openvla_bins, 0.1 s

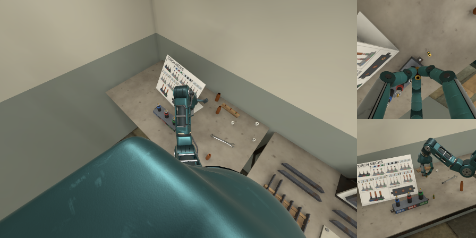R 54 -36 761, 0 54 84, -55 71 -45, 5, tips 0 -8 152, 11 6 152, -10 6 152. Base. Camera 817, 0 -53 -85

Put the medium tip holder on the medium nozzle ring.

116 123 132 128 121 116 0 128 128 128 128 128 128 127 129 128 128 128 128
